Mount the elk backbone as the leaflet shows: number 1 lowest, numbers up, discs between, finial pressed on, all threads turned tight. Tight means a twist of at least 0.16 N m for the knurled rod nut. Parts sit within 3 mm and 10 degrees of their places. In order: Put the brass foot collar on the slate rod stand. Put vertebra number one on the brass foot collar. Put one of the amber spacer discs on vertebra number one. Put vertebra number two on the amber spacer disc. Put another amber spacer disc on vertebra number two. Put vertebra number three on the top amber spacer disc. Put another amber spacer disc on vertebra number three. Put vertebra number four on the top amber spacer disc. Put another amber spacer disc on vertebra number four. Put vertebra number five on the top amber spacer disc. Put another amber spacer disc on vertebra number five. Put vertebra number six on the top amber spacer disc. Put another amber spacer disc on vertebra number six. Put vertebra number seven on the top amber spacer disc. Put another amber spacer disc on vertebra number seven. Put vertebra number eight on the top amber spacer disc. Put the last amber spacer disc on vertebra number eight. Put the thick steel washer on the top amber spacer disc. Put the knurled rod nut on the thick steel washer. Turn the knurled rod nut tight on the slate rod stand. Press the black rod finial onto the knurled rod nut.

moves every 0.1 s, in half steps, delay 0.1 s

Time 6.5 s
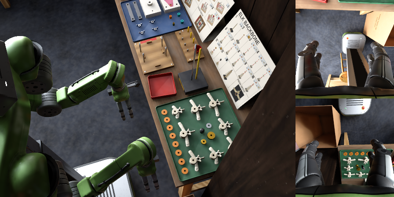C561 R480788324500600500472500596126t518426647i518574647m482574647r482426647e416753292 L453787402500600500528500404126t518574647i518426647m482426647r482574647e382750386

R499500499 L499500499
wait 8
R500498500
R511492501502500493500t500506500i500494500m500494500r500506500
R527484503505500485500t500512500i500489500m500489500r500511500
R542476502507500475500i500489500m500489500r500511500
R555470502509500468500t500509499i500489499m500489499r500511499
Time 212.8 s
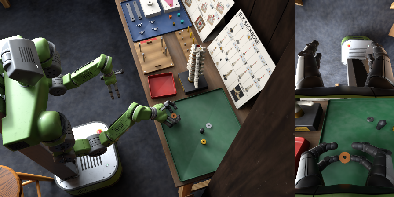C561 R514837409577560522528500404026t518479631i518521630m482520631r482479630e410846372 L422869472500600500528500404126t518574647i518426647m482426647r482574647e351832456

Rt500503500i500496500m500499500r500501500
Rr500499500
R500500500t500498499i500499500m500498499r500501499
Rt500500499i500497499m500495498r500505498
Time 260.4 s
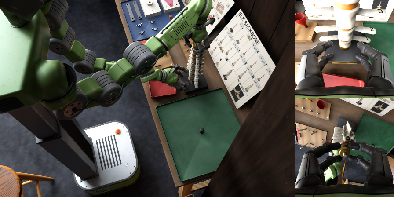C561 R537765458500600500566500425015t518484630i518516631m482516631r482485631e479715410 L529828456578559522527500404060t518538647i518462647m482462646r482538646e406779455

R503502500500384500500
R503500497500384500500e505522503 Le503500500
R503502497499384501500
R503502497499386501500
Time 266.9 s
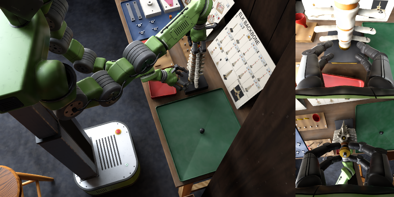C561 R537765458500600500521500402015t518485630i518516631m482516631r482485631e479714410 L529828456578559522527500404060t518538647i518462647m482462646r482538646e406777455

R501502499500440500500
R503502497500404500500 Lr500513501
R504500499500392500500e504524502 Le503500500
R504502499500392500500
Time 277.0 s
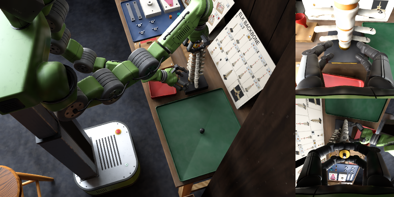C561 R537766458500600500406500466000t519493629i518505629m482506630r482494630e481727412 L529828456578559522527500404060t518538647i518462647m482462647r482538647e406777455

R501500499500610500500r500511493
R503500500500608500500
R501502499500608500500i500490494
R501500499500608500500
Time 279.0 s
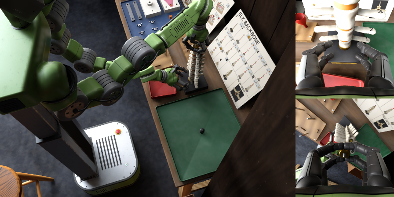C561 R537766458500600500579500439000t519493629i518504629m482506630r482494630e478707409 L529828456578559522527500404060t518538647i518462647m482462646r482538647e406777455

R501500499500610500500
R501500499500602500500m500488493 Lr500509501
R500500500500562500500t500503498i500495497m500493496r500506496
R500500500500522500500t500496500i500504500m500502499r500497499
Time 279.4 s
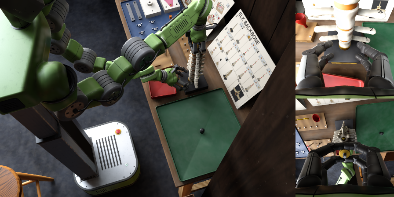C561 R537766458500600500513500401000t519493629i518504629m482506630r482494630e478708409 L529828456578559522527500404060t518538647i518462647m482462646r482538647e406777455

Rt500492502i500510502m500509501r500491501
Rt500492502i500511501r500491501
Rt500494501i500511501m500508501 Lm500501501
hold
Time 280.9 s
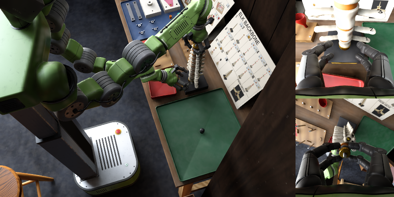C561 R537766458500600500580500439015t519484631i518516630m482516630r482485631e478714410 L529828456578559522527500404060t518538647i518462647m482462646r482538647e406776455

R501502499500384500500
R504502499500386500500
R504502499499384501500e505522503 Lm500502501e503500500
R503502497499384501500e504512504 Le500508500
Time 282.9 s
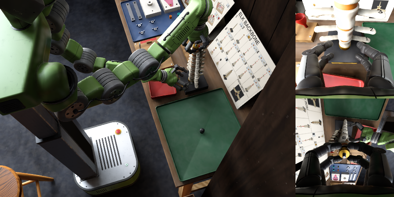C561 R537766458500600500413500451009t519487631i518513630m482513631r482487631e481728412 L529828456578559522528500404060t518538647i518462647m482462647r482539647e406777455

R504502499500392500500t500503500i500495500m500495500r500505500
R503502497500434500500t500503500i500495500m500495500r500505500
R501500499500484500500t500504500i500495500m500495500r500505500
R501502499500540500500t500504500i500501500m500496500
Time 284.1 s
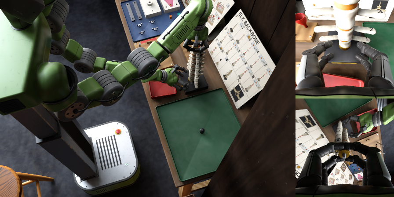C561 R537766458500600500405500533000t519494630i518504630m482506631r482495631e480725411 L529828456578559522527500404060t518538647i518462647m482462646r482538646e406777455

R503500497500602500500
R503500497500602500500
R503500497500602500500 Lm500502501
R503500497500600500500
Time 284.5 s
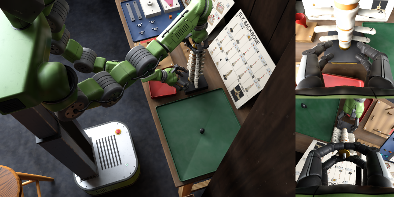C561 R537766458500600500456500590000t519494630i518504630m482506631r482495631e479721411 L529828456578559522527500404060t518538647i518462647m482462646r482539646e406777455

R501500499500600500500
R500500497500602500500
R500500497503602500500
R500500497503600500500 Lr500505502
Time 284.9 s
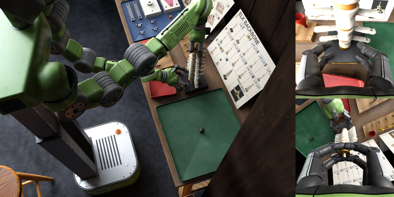C561 R537766458500600500522500598000t519494630i518504630m482506631r482495631e479717410 L529828456578559522527500404060t518538647i518462647m482462646r482538646e406777455

R500500497500600500500
R500500497500602500500
R500500500500602500500
R500500500500600500500
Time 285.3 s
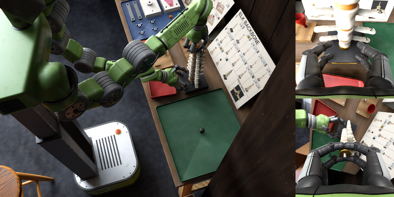C561 R537766458500600500583500555000t519494630i518504630m482506631r482495631e478712410 L529828455578559522527500404060t518538647i518462647m482462646r482538647e406777455

R500500500501600499500 Lr500505501
R500498500501602499500
R500500500501594501500
R501500499500558500500
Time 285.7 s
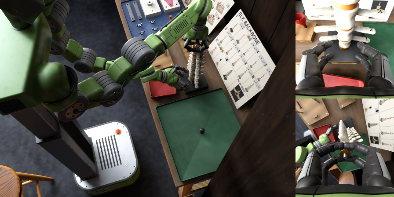C561 R537766458500600500597500474000t519494630i518504630m482505630r482496631e478708409 L529828455578559522527500404060t518538647i518462647m482462646r482538647e406777455

R501500499500520500500 Lm500503502
Rt500506496i500490494m500489493r500510493
Rt500505497i500492495m500491494r500508494
R501500499501500499500t500507496i500490494m500489493r500511493 Lm500502501r500505500
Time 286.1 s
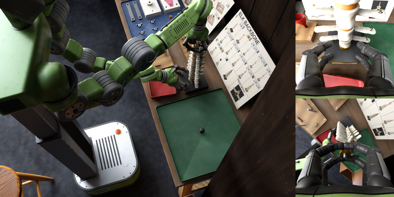C561 R537766458500600500594500466000t519494630i518504630m482505631r482496631e478708409 L529828455578559522527500404060t518538647i518462647m482462647r482539647e406777455

R501500499506500497500t499512492i500483488m500482487r500518487e495520491 Le503502500
R501498499512500495500t499514490i500480485m500479484r500520484e491536484 Lr500504500e503500500
R501498499519500494500t500512492i500482487m500481486r500518486e484550474 Le501498501
R503498497525500491500t500513491i500480486m500479484r500520484
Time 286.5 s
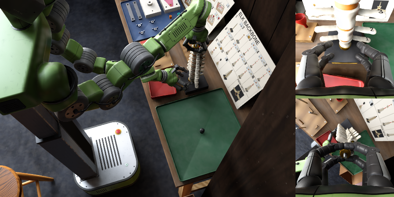C561 R537766458503600508594500466000t518495630i518504630m482505631r482497631e476716406 L529828456578559522528500404060t518538647i518462647m482463647r482539646e407776454

R503496497529500490500t500512491i500481486m500480485r500519485e479558462 Le500500500
R503496497529500490500i500482487 Lm500501501r500503501
R503496497527500492500t500508495i500488492m500486491r500513491
R503498497525500491500m500487492r500512492
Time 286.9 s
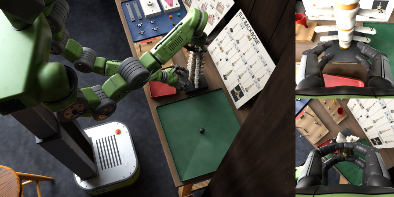C561 R538765459511595529594500466000t518495631i518503631m482505631r482496631e471727398 L529828456578559522528500404060t518538647i518462647m482462647r482539647e407776454

R503498497519500494500t500507495i500490493m500489493r500510493 Lr500502501
R503500497513500496500t500506495i500491493
R504510499t500505497i500493495m500492495r500508495
R504518499t500507495i500490493m500489493r500510493
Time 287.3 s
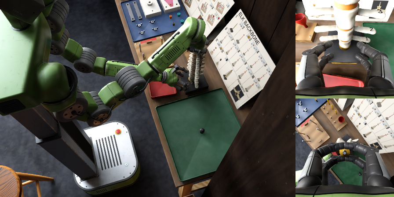C561 R538764459514591538594500465000t518495631i518503631m482504631r482496631e469731395 L529828455578559522528500404060t518538647i518462647m482462647r482538647e407776454

R504520499500500500500t500510493i500486489m500485489r500515489
Rt500511492i500484488m500483487r500517487 Lm500501500
R504520499t500512491i500483487m500482486r500518486
Lr500502500
Rm500482487
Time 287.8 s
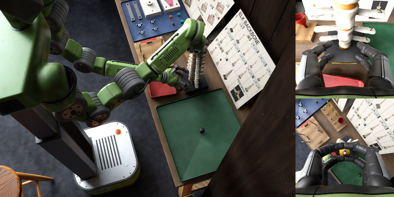C561 R538764459515591539594499465000t518495630i518503631m482504631r482496631e468732394 L529828455578559522527500404060t518538647i518462647m482462646r482538647e407776454

R504520499497506503500
R504520499498514504500
R504520499498522504500
R504520499499524501500
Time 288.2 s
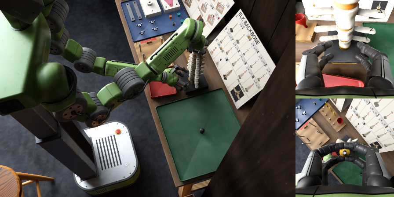C561 R538764459517591538591500459000t518495630i518503631m482504631r482496631e468733394 L529828455578559522527500404060t518538647i518462647m482462646r482538646e407776454

R504520499499522501500
R504520499497516503500 Lm500502501
R504520499497510503500
hold
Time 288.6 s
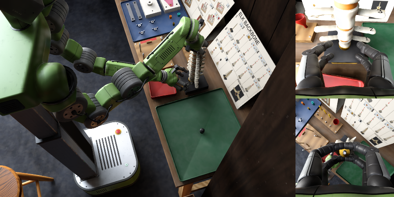C561 R538764459523591535584499447000t518495630i518503631m482504631r482496631e465733394 L529828455578559522527500404060t518538647i518462647m482462646r482539646e407776454

hold
R504520499500508503500
R504520499500516503500
R504520499497522503500 Lr500501501
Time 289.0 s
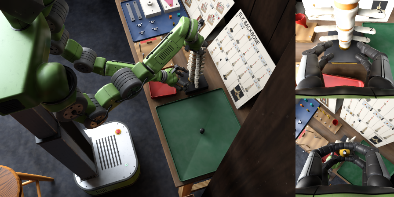C561 R538764459524590535582500443000t518495630i518503631m482504631r482496631e465734394 L529828455578559522528500404060t518538647i518462647m482462646r482539646e407776454

R506520500497524503500
R507520499497522503500
R507520499497518503500 Lm500502501
Rt500513491i500482486m500481485r500518485
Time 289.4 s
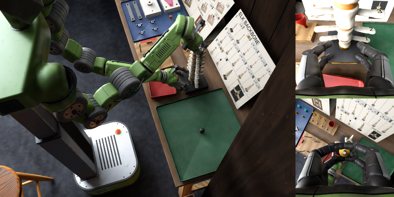C561 R538764458530591530572500430000t518495630i518503630m482505631r482496631e463733395 L529828455578558522527500404060t518538647i518462647m482462647r482538647e407776454

R507520499500504503500m500480485r500519485
hold
hold
R507512499t500510492i500486488m500484487r500515487
R507506499t500499498i500499495m500497495r500502495
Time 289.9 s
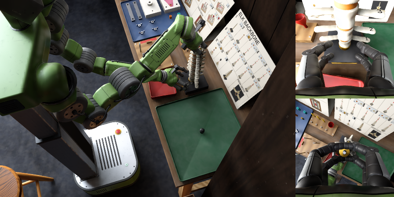C561 R538764458530591530571500430000t518495630i518503631m482505631r482496631e463734395 L529828455578558522527500404060t518538647i518462647m482462647r482538647e407776454

Rt500487501i500515499m500513499r500486499
R506506500499502501500t500481501i500521501m500520500r500480500
Lr500501500
Rt500488501r500485502
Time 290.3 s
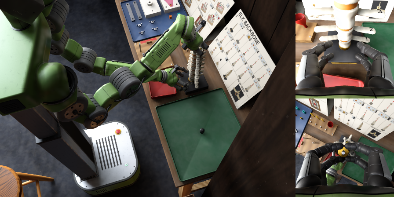C561 R539765458530591529571500429011t518485630i518512629m482512629r482488629e463733395 L529828455578559522527500404060t518538647i518462647m482462647r482538647e407776454

Rt500497500r500494500
Rr500498500
Rr500501500
Rt500501500
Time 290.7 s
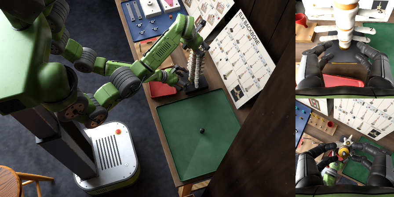C561 R538765458529591529570500429032t518475631i518523631m482524631r482475631e463733396 L529828455578559522528500404060t518538647i518462647m482462646r482538646e407776454

hold
Lr500500501
R501500501
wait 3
R500502500500492500500t500505500i500495500m500495500r500505500 L494512503e494506503
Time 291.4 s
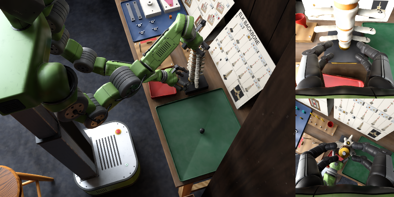C561 R538765459529591529570500429031t518476631i518524631m482524631r482476631e463733396 L529828455578559522528500404060t518538647i518462647m482462647r482538646e407776454

R500500500500484500500 L493496504m500503501e491504502
R500498500500476500500i500495500m500495500r500505500 L487480501e484498503
R497496500500468500500t500499500i500499500m500499500r500501500 L479462495m500501500e476496503
R493496498500464500500t500502498i500494497m500494497r500506497 L458448486m500499500
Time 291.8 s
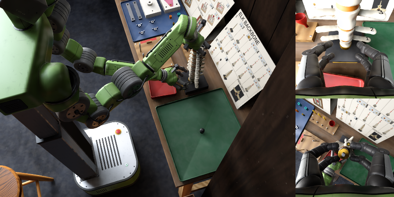C561 R539765459526591532578500437023t518481631i518519631m482520631r482480631e464733395 L528827456577560522527500404060t518538647i518462647m482464647r482539647e405776455

R493496498500464500500t500500499i500499500m500499500r500501500 L437446484m500498500
R496496498500464500500t500501499i500496499m500497499r500503499 L427444487m500498499r500499499
R497498500500468500500t500505498i500493497m500493497r500507497 L421446496
R500500500501476501500t500501501i500502501m500501501r500499501 L416454511
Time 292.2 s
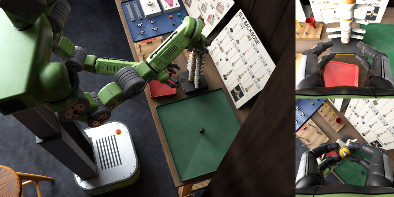C561 R538764459516591537592500461019t518481630i518516630m482517630r482483630e467731394 L516815453577560522527500404060t518538647i518462647m482463647r482538647e393775457

R500500500501484501500t500501501i500499501m500499501r500501501 L414462524
R497500500500492500500t500503502i500498503m500498503r500502503 L412468533
Ri500496501r500504501 L410472538
Rt500505500i500495500m500496500r500505500 L410474540
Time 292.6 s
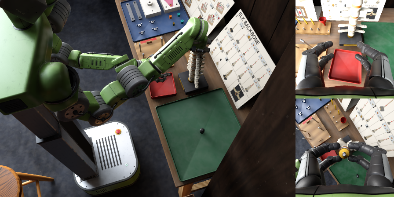C561 R538765460511591539596500474013t518485630i518513631m482514631r482486631e469730394 L495805459577560521527500404060t518538647i518462647m482462646r482537646e369769462

R499500499t500505500i500495500m500499500r500499500 L411476539
Ri500495500 L417476536
Rt500504500i500495500 L426478534
R499508499t500504500i500495500 L443484527
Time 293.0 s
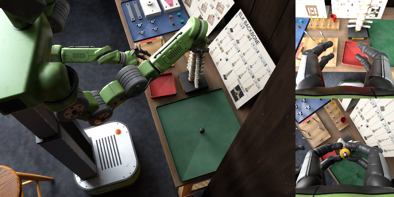C561 R538765459511591539596500473003t518490631i518509631m482513631r482487631e470730394 L479800466577560521527500404060t518538647i518462647m482462646r482537646e354762462

R499516499t500504500i500497500 L462490518
R499516499t500504500 L481496509
Rt500500499i500497498m500498500r500502500 L494500503
Rt500507494i500487491m500488494r500512494
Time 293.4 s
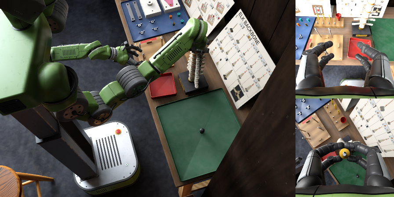C561 R538765459511591539596500473000t518493631i518506632m482512629r482486629e470731394 L470798470577560522527500404060t518538647i518462647m482462646r482537646e345759458

Rt500513489i500477482m500479487r500521487
Rt500517486i500474477m500475483r500525483
Rt500517487i500474478m500481488r500519488
Rm500482489r500519489
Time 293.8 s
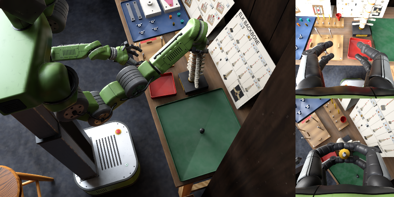C561 R538766459511591539596500473000t519495629i518502629m482505625r482493625e470731394 L470798470577560522527500404060t518538647i518462647m482462646r482537646e345759458

R497504500500504500500t500516488i500477479m500481489
R499506501500512500500t500517487r500520488
R500506500501518499500m500480488
R500506500503522500500
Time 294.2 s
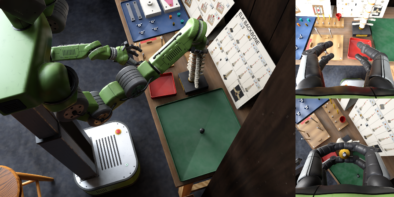C561 R538766459513591538595500468000t519495630i518502630m482505626r482494626e468732394 L470798470577560522527500404060t518538647i518462647m482462646r482537646e345759458

R500506500501524501500r500520487
R500506500500520500500i500476478
R500506500500514500500
Rm500479487
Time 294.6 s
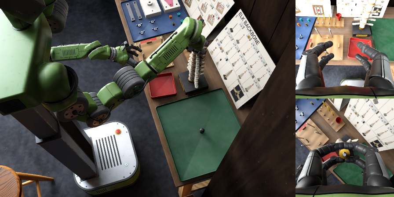C561 R538766459518591536590500456000t519495630i518503631m482506626r482494626e467732394 L470798470577560522527500404060t518538647i518462647m482462646r482537646e345759458

hold
hold
R500508500503508500500
R500508500503516500500
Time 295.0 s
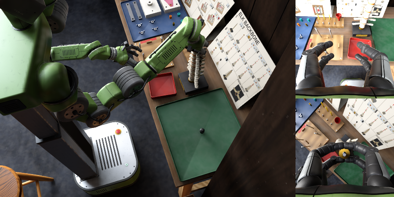C561 R538766459519591536588500453000t519494630i518503631m482506626r482494626e466732394 L470798470577560522527500404060t518538647i518462647m482462646r482537646e345759458

R500508500500524500500
R499508501500526500500
R499508501501522499500
R499508501501516499500r500520486
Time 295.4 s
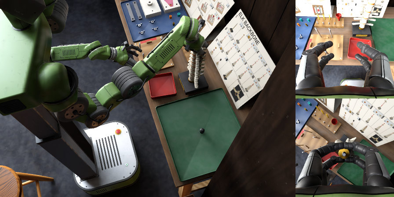C561 R538766459525591532580500439000t519495631i518502631m482506626r482494627e464733395 L470798470577560522527500404060t518538647i518462647m482462646r482537646e345759458

R499508501500510500500m500479486
Rt500518485
hold
hold
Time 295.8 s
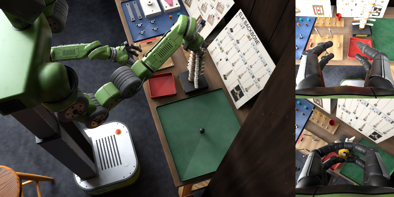C561 R538766459527591531576499435000t519495631i518502631m482506626r482494627e464733395 L470798470577560522527500404060t518538647i518462647m482462646r482537646e345759458

R499508501503508500500
R499508501503516500500
R500508503500522500500r500520486
R500508503500526500500m500478486
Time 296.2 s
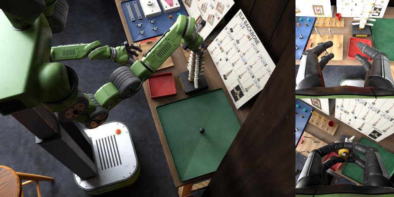C561 R538766459529591529571500430000t519495631i518502631m482506626r482495627e463733395 L470798470577560522527500404060t518538647i518462647m482462646r482537646e345759458

R501508501500524500500
R501508501500518500500
hold
Rm500478485
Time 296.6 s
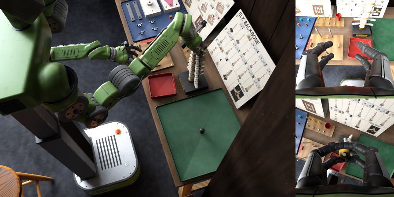C561 R538766459532592525561500421000t519495631i518503631m482506627r482495627e462732397 L470798470577560522527500404060t518538647i518462647m482462646r482537646e345759458

R501508501501504499500
hold
hold
R501502501t499518486i500476478 Le500488500
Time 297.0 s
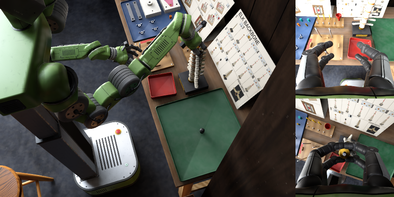C561 R538766459532591525560500420000t519495631i518503631m482506627r482495627e462732397 L470798470577560522527500404060t518538647i518462647m482462646r482537646e345759458

R501494501t499510491i500485485m500487492r500511492
R501494501t499495498i500504495m500504500r500495500
Rt500483501i500519499m500516503r500482503
Rt500482502i500520500m500518504r500479504
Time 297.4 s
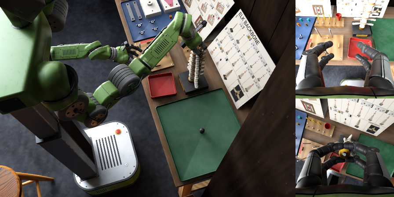C561 R539766459532592524560500420000t518492629i518505630m482507626r482495626e462731397 L470798470577560522527500404060t518538647i518462647m482462646r482537646e345757458

Rt500484503i500520502r500478505
Rt500493501i500509501r500483503
R499498499500500500500t500499499i500503500r500496500
Rr500502500
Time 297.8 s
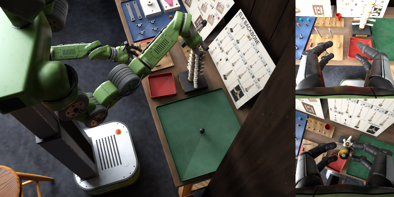C561 R539765459533591524560500420035t519474632i518525631m482523630r482471631e462731397 L470798470577560522527500404060t518538647i518462647m482462646r482537646e345757458

Ri500499500r500505499
hold
Rr500502500
R496498498
